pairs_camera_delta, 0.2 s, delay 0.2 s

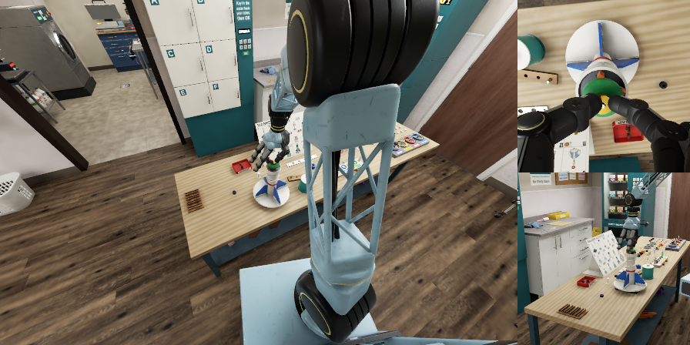R 77 -60 847, -1 69 73, -95 22 -21, 6, tips 0 -14 172, 30 104 172, 0 15 176, -30 107 170. Base. Camera 877, 0 -68 -73

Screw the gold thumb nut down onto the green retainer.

position x=+0 y=-2 z=+9 rotation rx=+0.3 ry=+28.5 rz=+31.0 grip=-6 thumb thumb_x=+0 thumb_y=+15 thumb_z=-7 index index_x=+0 index_y=-5 index_z=+2 middle middle_x=+0 middle_y=-33 middle_z=-17 ring ring_x=+0 ring_y=-7 ring_z=+4
